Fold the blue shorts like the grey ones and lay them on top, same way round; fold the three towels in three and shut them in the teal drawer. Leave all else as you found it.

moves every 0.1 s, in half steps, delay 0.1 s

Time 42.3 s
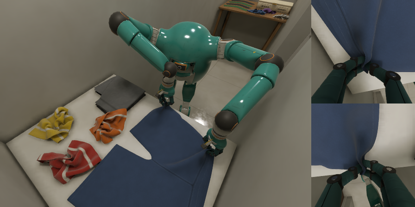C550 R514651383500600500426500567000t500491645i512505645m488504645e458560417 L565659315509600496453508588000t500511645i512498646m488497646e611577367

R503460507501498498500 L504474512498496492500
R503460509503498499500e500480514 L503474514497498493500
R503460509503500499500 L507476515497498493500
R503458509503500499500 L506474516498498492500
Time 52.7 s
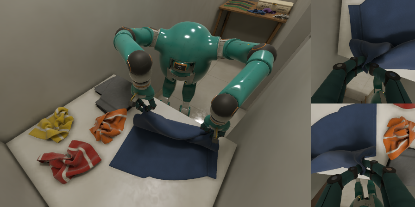C550 R487615343504600508409500542000t500491645i512505645m488503645e465572407 L562636324521597515408515537000t500511645i512498646m488497646e600570370

hold
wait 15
R499500502 L497500501 B500500501
R497500508 L496500502 B502499503
R495500514500502500500 L494500505500502500500 B504498505
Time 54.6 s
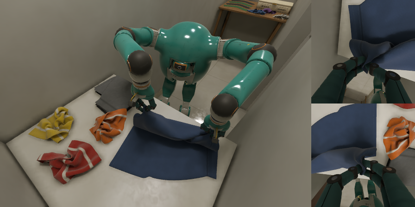C550 R487615343503600508409500542000t500491645i512505645m488503645e464572407 L562636324521597515408515537000t500511645i512498646m488497646e600570370

R491500516500504500500 L490500508500504500500 B506497508
R488500521500504500500 L485500511500504500500 B508496511
R489498526500506500500 L484498513500504500500 B509496513
R487500530500506500500 L483500515500506500500 B510495514
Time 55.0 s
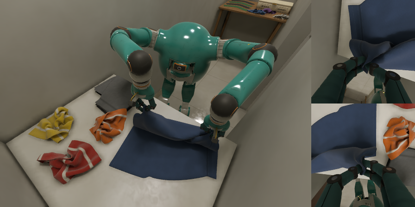C550 R487615343503600508409499542000t500491645i512505645m488503645e457571405 L562636324521597515408515537000t500511645i512498646m488497646e601569369

R486500534501506498500e463488526 L483500518502506501500 B511494516
R484500538501508498500 L479498520502506501500 B512494517
R483498539500508500500 L476498520500508500500 B513494518
R485498540500508500500 L478500521500508500500 B514494519
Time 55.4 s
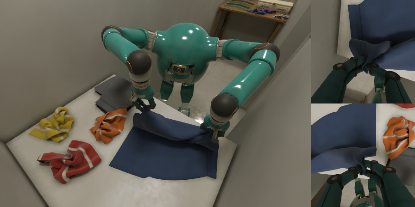C550 R487615344503600508410499543000t500491645i512505645m488503645e448569402 L561636324521597515408514537000t500511645i512498646m488497646e602568367

R486498541501508498500 L478500521500508500500 B514493520
R483500542501508498500 L478500521500508500500 B514493520
R482500541500508500500 L476500520500508500500e491488506 B514493520
R485498540500508500500 L478500521500508500500 B514494519
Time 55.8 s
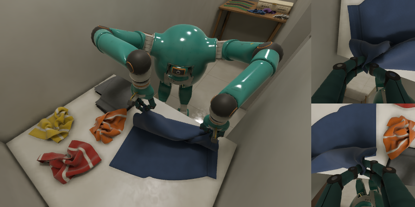C550 R487615344503600508410500543000t500491645i512505645m488503645e440568396 L561636324521597515408514538000t500511645i512498646m488497646e602566366

R487500537500506500500 L479500520500506500500 B513494518
R486500534500506500500 L483500518500506500500 B512494516
R487498533501506498500 L483498518500506500500 B510495515
R488498528501506498500 L484500516502506501500 B509496513
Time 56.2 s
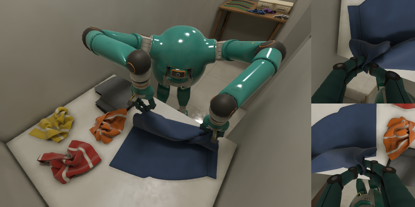C550 R487615343503600508410500543000t500491645i512505645m488503645e434567391 L561636324522596515409515538000t500511645i512498646m488497646e603564365

R493498524 L489500512 B508496511
R495498518500502500500 L492500509500502500500 B506497508
R494500513500502500500 L491498506 B504498506
R497500508500502500500 L495498504500502500500 B502499504
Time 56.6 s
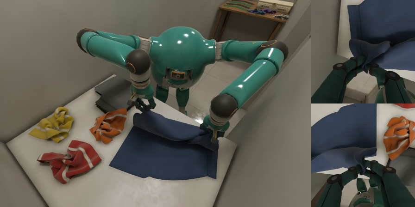C550 R487615343504600508409500542000t500491645i512505645m488503645e431567388 L561636324521596515408514537000t500511645i512498646m488497646e603564364

R501498503
L502500501
hold
hold
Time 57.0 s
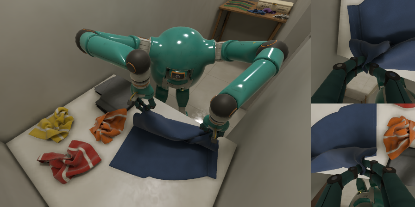C550 R487615344504600508410500543000t500491645i512505645m488503645e431567388 L561636324521596515408514538000t500511645i512498646m488497646e603564364

hold
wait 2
R494504491503498499500 L498502496503496499500
R487508479507498497500 L497504491503494499500
R483512472508498496500 L495506487503494499500
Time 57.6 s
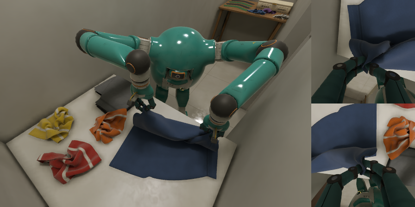C550 R486615342504599510409500542000t500491645i512505645m488503645e432568387 L561636324521596517408514536000t500511645i512498646m488497646e602565364

R483514472508496496500 L495506487503492499500
R483514472508496496500 L495506487504492498500
R483516472509498497500 L496506485504492498500
R483518472509496497500 L496510485506490499500
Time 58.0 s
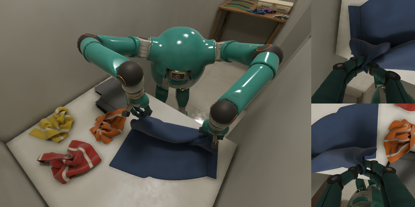C550 R483618336508598516408500540000t500491645i512505645m488503645e434572383 L560637321521596521406514531000t500511645i512498646m488497646e598568362

R483520472511496495500 L496510485504490501500
R483520472511496495500 L496510485503490499500
R483522472508496496500 L496510485504490498500
R483522472508496496500 L494512484504490498500
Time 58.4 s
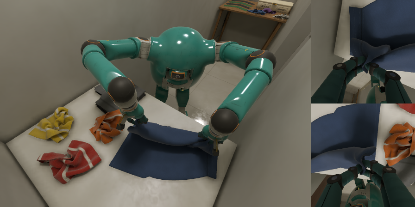C550 R479622330511596525407501537000t500491645i512505645m488503645e438576378 L559640317520595525404514524000t500511645i512498646m488497646e593573360

R483524472509496497500 L495512487503492499500
R484526474509498497500 L495512487502494501500
R485528475509498497500 L496514485502494501500
R487526477508498496500 L496516485502494501500
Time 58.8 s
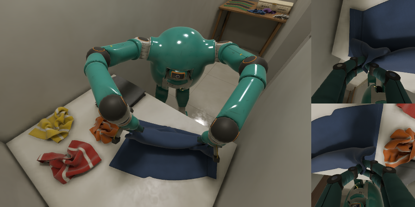C550 R476628324513594532406501535000t500491645i512505645m488503645e444581373 L558642314518594529403513519000t500511645i512498646m488497646e589579358

R487528477507498497500 L497514486501494503500
R487528479507496497500 L496514488499494502500
R489530480507496497500 L496514488499494502500
R490528483508498498500 L496516488502494501500
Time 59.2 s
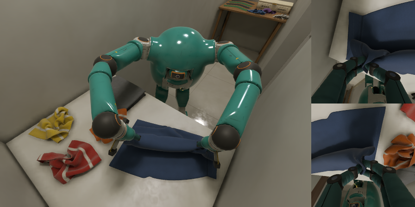C550 R473634319515591538406502533000t500491645i512505645m488503645e451587368 L557646311516594530402512515000t500511645i512498646m488497646e586583357

R491528484508498498500 L498516489502496501500
R493520488 L498512492
R496514492503498499500 L499506494500498500500
R495514497506498499500e541512489 L498504496500496500500
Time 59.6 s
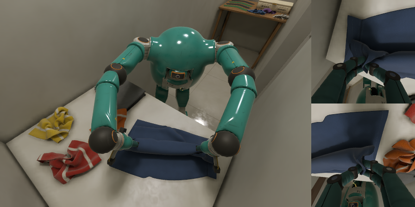C550 R471639315516589542405502532000t500491645i512505645m488503645e460592365 L556649309514594531401511512000t500511645i512498646m488497646e583587357

R497514498e547504488 L498506496
R496502492499500502500e540504491 L499504497
hold
R500504500500500500500 L502506501
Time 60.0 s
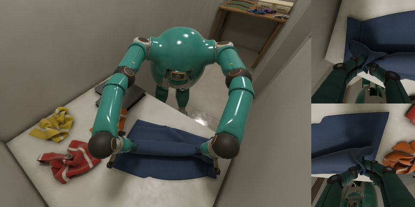C550 R471641314517588544405502532000t500491645i512505645m488503645e468594363 L556649308514594531401511511000t500511645i512498646m488497646e582589357

hold
hold
hold
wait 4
R497508501 L500504500500498500500
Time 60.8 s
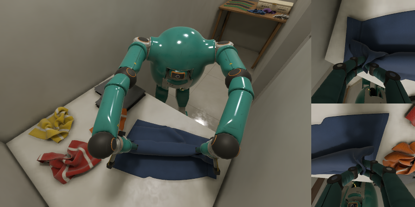C550 R471641314517588544405502532000t500491645i512505645m488503645e468594363 L556650308514594531401511511000t500511645i512498646m488497646e582589357

R497516501 L499508497
R497520501 L499512497500498500500
R496522502 L499512497
R496522502 L499512497500498500500
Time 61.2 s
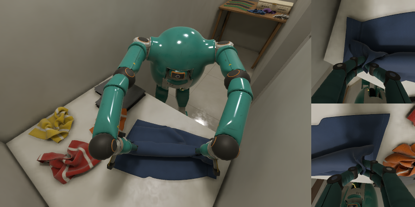C550 R470644315517588544405502532000t500491645i512505645m488503645e465594363 L556652308513594532401511510000t500511645i512498646m488497646e581591357

R499522502 L499514497
R499524502 L499514497500498500500
R496524502 L499514497
R496524502 L499512497498498499500
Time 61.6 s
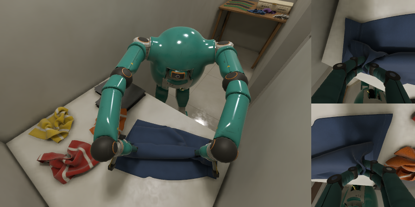C550 R470650315517588544405502532000t500491645i512505645m488503645e462595364 L556654307513594532401511508000t500511645i512498646m488497646e580594356

R497522501 L499512497498498499500
R497520501 L499512497
R499518502500498500500 L501510498500498500500
R499510502 L500506500
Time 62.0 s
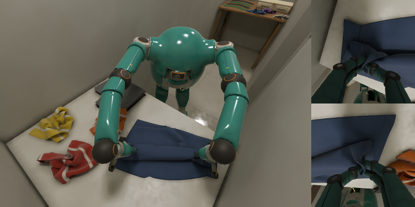C550 R469654315517588544405502532000t500491645i512505645m488503645e461596364 L555657307513594531401511507000t500511645i512498646m488497646e579595356

L500502500
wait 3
Lt500475486i500520489m500519489
Lt500484492i500510494m500509494
Lt500499498i500493499m500494499
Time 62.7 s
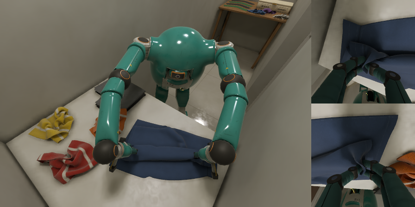C550 R469655315516588544405502531000t500491645i512505645m488503645e461597364 L555658307513594532401511507000t500511645i512497646m488496646e579595356

Lt500508500i500485500m500486500
Lt500510501i500484500m500485501
Lt500510502m500488501
Lt500505501i500495501m500495501
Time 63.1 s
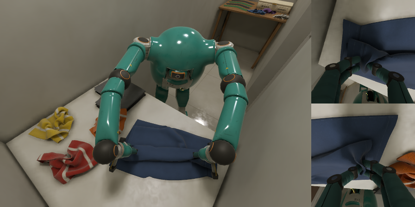C550 R469655315516588544405502531000t500491645i512505645m488503645e461597364 L556658307513594532401511507021t500520645i512482646m488482646e579595356

Lt500501500m500499500
Lt500499500
Lt500496499i500502499m500503499
L499500497t500492498i500505498m500506498
L497500493496500502500t500492497i500506498m500506498
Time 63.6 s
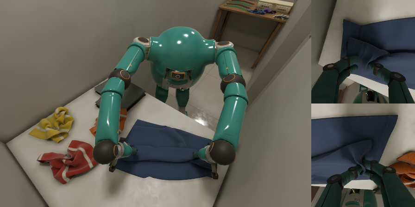C550 R469655315516588544405502531000t500491645i512505645m488503645e461597364 L556657307513594531401511507020t500519645i512482646m488482646e578596356

L496498488493500503500t500495498i500504499m500504499
L496494485493500503500t500499500i500501500m500501500
L493498485493500503500t500502501i500499501m500499501
L494498484492500502500
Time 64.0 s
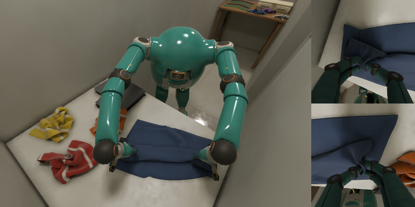C550 R469655315516588544405502531000t500491645i512505645m488503645e461597364 L555657304511596527401510506011t500514643i512486645m488486645e578596357

L495496482491502503500t500502501
L494496481489502505500i500499500
L494494481489502505500t500502501m500499500
L491494482489502505500m500499501
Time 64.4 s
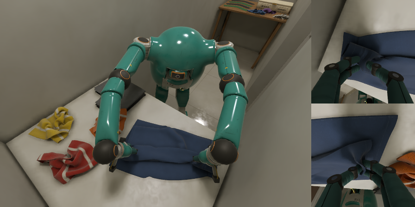C550 R469655315516588544405502531000t500491645i512505645m488503645e461597364 L553656300509598520401508507014t500516644i512485646m488485646e578594357

L490494479489502505500
L490494479489500505500
L490494479488500507500
L490490479487502505500t500502501i500498501m500498500
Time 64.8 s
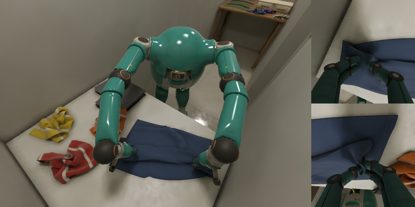C550 R469655315516588544405502531000t500491645i512505645m488503645e461597364 L551655295505599512400504507016t500517645i512484646m488484647e579593357

L491490482487502505500t500503501i500497501m500497500
L493492485488502507500
L495490487489502505500
L494488491491504503500
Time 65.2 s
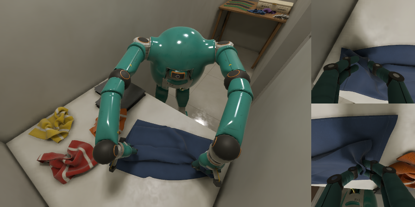C550 R469655315516588544405502531000t500491645i512505645m488503645e461597364 L549653291501600503400501508021t500519646i512482647m488482647e582589357

L495486494492506504500
L495486497495506504500
L495484497496506502500
L495482497496508502500
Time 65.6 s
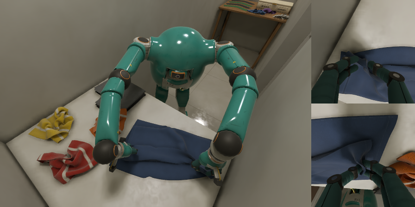C550 R469655315516588544405502531000t500491645i512505645m488503645e461597364 L548650290499600498401499513021t500519646i512482647m488481647e585586357

L494480498496508502500
L494480501496506502500
L494480501496506502500
L494478501498506503500
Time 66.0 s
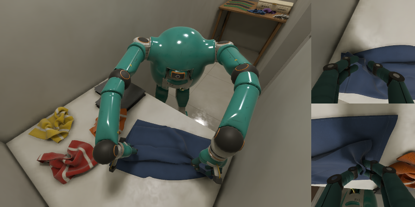C550 R469655315516588544405502531000t500491645i512505645m488503645e461597364 L547646290497600495402498518021t500519646i512482647m488481647e587582357

L494480501499506502500
L496482502497504501500
L496484502497504501500
L499490502e498484506
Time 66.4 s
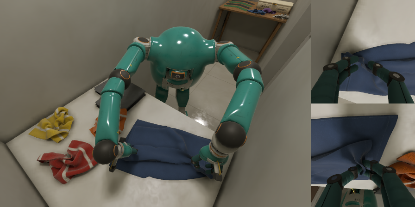C550 R469655315516588544405502531000t500491645i512505645m488503645e461597364 L546642290496600493402497522021t500519646i512482647m488481647e588580358

Le498492503
hold
hold
R496496502 L500500500
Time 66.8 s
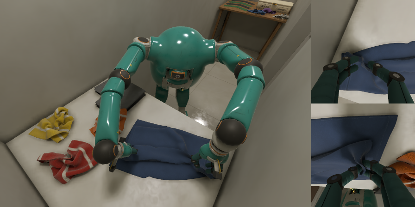C550 R469655315516588544405502531000t500491645i512505645m488503645e462597364 L545641290495600493403497523021t500520646i512482647m488481647e587579358

R492492504
R489490505
R489490505
R491490506
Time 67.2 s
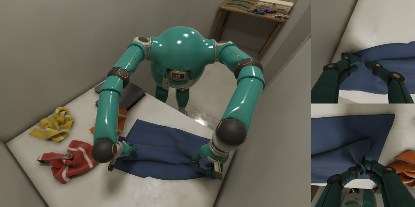C550 R467654316516588544405502531000t500491645i512505645m488503645e459594365 L545641290495600493403497523021t500520646i512482647m488481647e587579358

R488492507501502498500
R487494508
R487496508
R487498508
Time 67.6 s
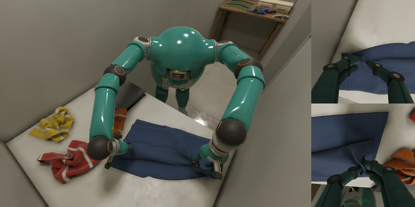C550 R465652318517588544405503532000t500491645i512505645m488503645e455592366 L545641290495600493403497523021t500520646i512482647m488481647e587579358

R489498509
R489500509
R489502509
R490502510
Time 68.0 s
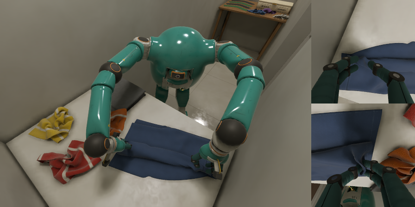C550 R463652320517588544405503532000t500491645i512505645m488503645e451590368 L545641290495600493403497523021t500520646i512482647m488481647e587579358

R490502510
R492502509
R492504509
hold
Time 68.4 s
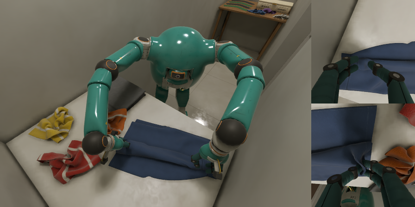C550 R460653322517588544405503532000t500491645i512505645m488503645e448588369 L545641290495600493403497523021t500520646i512482647m488481647e587579358

hold
hold
hold
hold
hold
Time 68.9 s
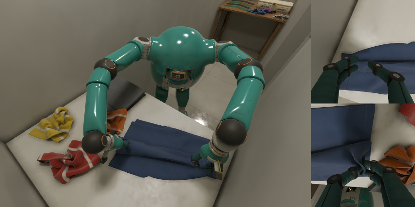C550 R460653322517588544405503532000t500491645i512505645m488503645e447588370 L545641290495600493403497523021t500520646i512482647m488481647e587579358

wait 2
R504502498
R509504494
R512506493499500502500
R512506493
R512506493
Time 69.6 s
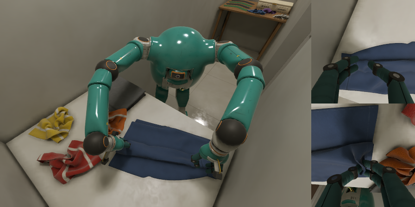C550 R462654321517588544405502532000t500491645i512505645m488503645e449589368 L545641290495600493403497523021t500520646i512482647m488481647e587579358

R512508493498498499500
R508508491497498501500
R508506488493500503500
R506506487493500503500
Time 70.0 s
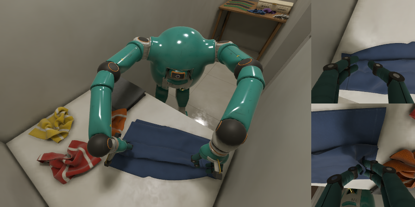C550 R464655320516589543405502531000t500491645i512505645m488503645e451590368 L545641290495600493403497523021t500520646i512482647m488481647e587579358

R502506487493500503500
R502508487
R501506488496500502500
hold
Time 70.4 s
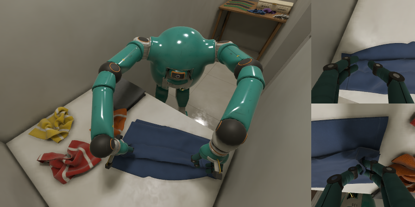C550 R465657317515591539405502531000t500491645i512505645m488503645e453591367 L545641290495600493403497523021t500520646i512482647m488481647e587579358

R499500497
hold
hold
hold
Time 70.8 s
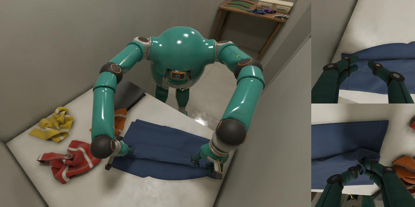C550 R465657316514591538405502531000t500491645i512505645m488504645e453591367 L545641290495600493403497523021t500520646i512482647m488481647e587579358

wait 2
Rt500524486i500484492m500483491
Rt500513493i500494496m500494496
Rt500498499i500506500m500508500
Rt500491501i500512501m500513501
Rt500489502i500512502m500514502
Rt500491501m500509501
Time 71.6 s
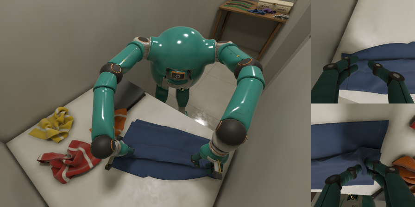C550 R465657316514591538405502531014t500484645i512515646m488514646e453591367 L545641290495600493403497523021t500520646i512482647m488481647e587579358

Rt500497501i500503501m500503501
hold
R499500497497500501500t500501500i500499500m500499500
R497502493494500501500
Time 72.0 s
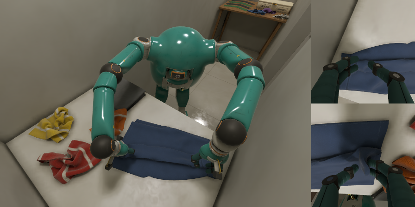C550 R465657316514592537405502531020t500481646i512518647m488518647e453591367 L545641290495600493403497523021t500520646i512482647m488481647e587579358

R495504489492500502500
R496504485489500505500
R496504485489500505500e498484506
R496504485488500504500
